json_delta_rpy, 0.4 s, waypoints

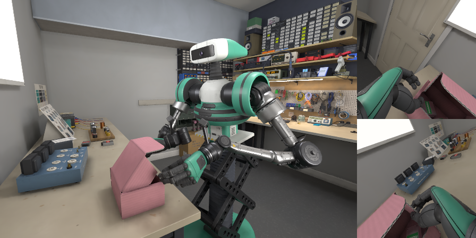R 508 -20 106, 89 19 -41, 21 -98 0, 0, tips 15 38 124, 25 53 126, 7 51 125, -10 43 56, -22 42 51. L 499 180 112, 66 -64 -41, -70 -72 0, 27, tips 15 -26 124, 23 -69 125, 7 -67 125, -10 -40 65, -22 -39 59. Base. Camera 773 605 371, -61 -78 -17, -79 61 -1

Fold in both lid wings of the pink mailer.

{"right": {"position": {"x": 0.1, "y": 2.3, "z": -2.0}, "rotation": {"roll": -0.2, "pitch": 0.4, "yaw": 0.6}, "thumb": {"thumb_x": 0.1, "thumb_y": 16.3, "thumb_z": -6.1}, "index": {"index_x": -3.9, "index_y": -11.7, "index_z": -4.7}, "middle": {"middle_x": -1.3, "middle_y": -8.3, "middle_z": -4.1}, "ring": {"ring_x": -0.1, "ring_y": 0.2, "ring_z": -0.3}, "little": {"little_x": 0.4, "little_y": 0.0, "little_z": 0.0}}, "left": {"position": {"x": 15.4, "y": 27.6, "z": 45.1}, "rotation": {"roll": 10.7, "pitch": 4.2, "yaw": -7.9}, "grip": 0.41, "thumb": {"thumb_x": 0.0, "thumb_y": 6.9, "thumb_z": 0.0}, "index": {"index_x": 0.8, "index_y": -5.0, "index_z": 0.9}, "middle": {"middle_x": -0.6, "middle_y": -6.8, "middle_z": 0.0}, "ring": {"ring_x": -0.1, "ring_y": -0.4, "ring_z": 0.2}, "little": {"little_x": 0.0, "little_y": -0.5, "little_z": -0.5}}, "base": {"forward": -0.1, "left": -0.1, "turn_left": 0.0}}
